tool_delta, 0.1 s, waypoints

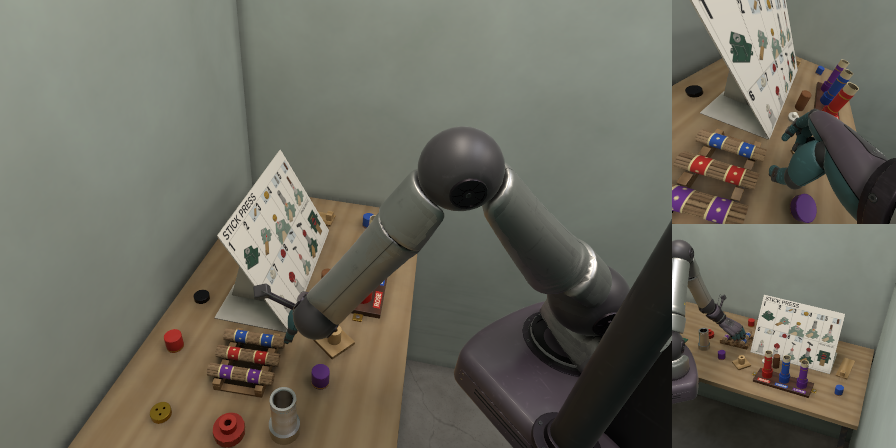R -66 737 639, -33 94 11, 25 -2 97, 28, tips 15 17 124, 15 77 126, 6 43 74, -10 40 66, -21 39 60. Base. Camera 834, 2 58 81, 100 -4 0

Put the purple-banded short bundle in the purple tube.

R502423526505491492501t500500500i500500500m500500500r500500500l500500500 B500500500
